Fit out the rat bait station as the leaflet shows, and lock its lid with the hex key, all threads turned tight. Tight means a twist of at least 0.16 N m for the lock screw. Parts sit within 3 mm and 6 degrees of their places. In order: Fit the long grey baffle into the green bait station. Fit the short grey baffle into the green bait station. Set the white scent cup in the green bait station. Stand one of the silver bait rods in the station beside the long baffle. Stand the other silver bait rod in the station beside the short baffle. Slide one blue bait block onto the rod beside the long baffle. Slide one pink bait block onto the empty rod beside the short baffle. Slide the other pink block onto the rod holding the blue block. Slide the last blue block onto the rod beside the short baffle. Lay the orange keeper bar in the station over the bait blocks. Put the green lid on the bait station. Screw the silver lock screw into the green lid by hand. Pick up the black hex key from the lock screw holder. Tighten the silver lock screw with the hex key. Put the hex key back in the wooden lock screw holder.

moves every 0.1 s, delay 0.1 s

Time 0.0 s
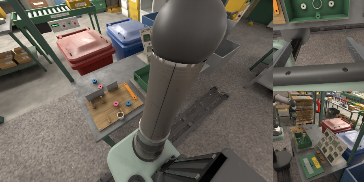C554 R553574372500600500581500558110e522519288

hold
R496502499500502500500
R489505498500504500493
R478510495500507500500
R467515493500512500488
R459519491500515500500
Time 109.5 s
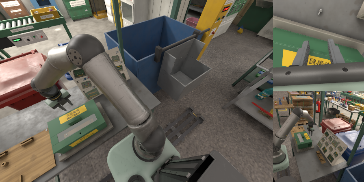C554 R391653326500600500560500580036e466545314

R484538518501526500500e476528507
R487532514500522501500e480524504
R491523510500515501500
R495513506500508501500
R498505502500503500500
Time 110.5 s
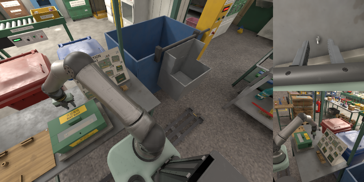C554 R382672335500600500590500544036e453560318

R500514500500504500500
R499516499501504501500
R499516499500503501500
R500514499500501500500
R500510501
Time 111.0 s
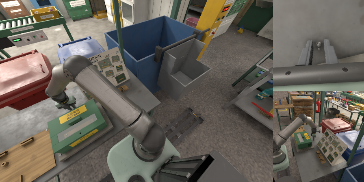C554 R382680335500600500592500538021e451564318

R500506500
R500504500
hold
R500502500500500500486
hold
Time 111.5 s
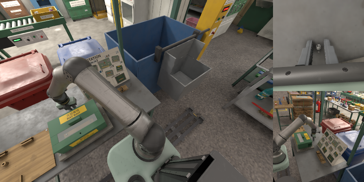C554 R382682335500600500592500538021e450565318

hold
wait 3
R500495500
R501487500
R502477498501496501500
R503469496502489502500
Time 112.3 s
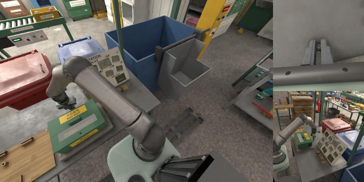C554 R382680335500600500592500538009e451564318

R506465492503477503500
R510463488505465505500
R512462485506460506500e534467498
R511462484506458506500
R511465484505458507500
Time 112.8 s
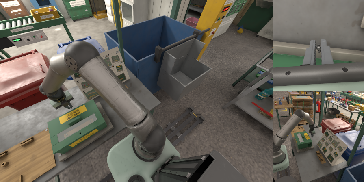C554 R386661330490599506563502578009e464548315

R511469482503458508500
R512478482501457508500
R512487482499457508500
R512491481498457509500
R513493480497458508500e531516540
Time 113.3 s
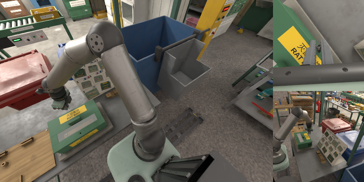C554 R393646320473596495486501599009e483538321

R514493479495458507500
R514493480493457507500
R515493479492457506500
R516493480492457505500
R517493480492457505500
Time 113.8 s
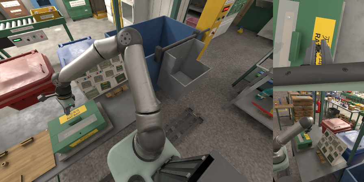C554 R401642309476590464418502558009e497553343

R518494480492458504500
R519497481491457501500
R520499482491457499500
R519501484491459498500
R518504486493463497500e468528500
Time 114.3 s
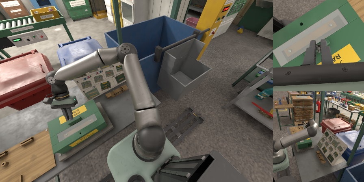C554 R411639298512582444402500480009e490573354

R511510492495475497500
R505514498497487498500
R500511504499495499500
R496505507
R494500507501500501500
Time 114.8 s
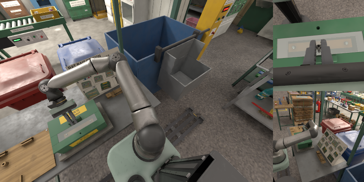C554 R416644295538576447418500442009e479584354

R495496507502500501500
R496497506506500504500
R497499504510500507500
R499499502513500509500
R499500501515500510500
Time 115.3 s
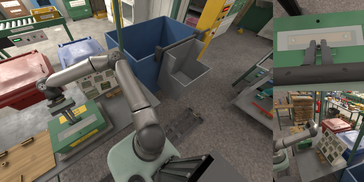C554 R414643298533582454419500442009e479580353

R500500501515500511500
R500500500515500511500
R500501501515500511500
R499501501515500511500e509475488
R499500501515500511500
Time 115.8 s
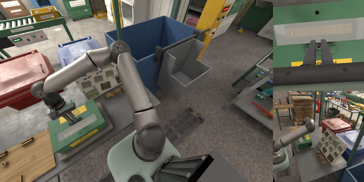C554 R414644299515597480419500442009e485565347

R499499500513500510500
R501499498509500506500
R503500496504500503497
R504501494501500501500
R505500494
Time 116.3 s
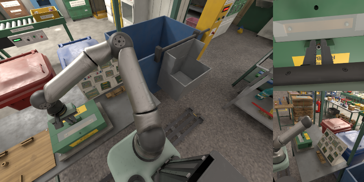C554 R414644298500600499419500442008e488554341

R504500496
hold
R500500500
hold
R500500499
R502501497500495500500
